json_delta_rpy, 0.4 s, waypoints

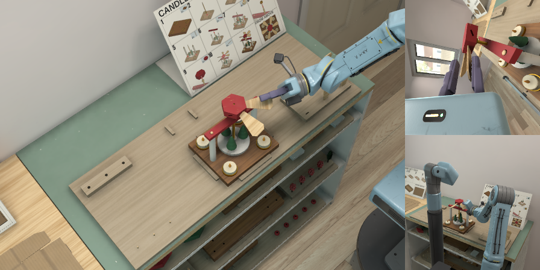R 493 382 217, 37 92 -8, 44 -25 -86, 25. Base. Camera -96 1037 1400, 43 -33 -84, -66 -75 -5

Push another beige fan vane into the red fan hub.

{"arm": {"position": {"x": 16.4, "y": -48.7, "z": 16.1}, "rotation": {"roll": 0.3, "pitch": 0.0, "yaw": 0.2}}, "base": {"forward": 0.0, "left": 0.3, "turn_left": 0.0}}
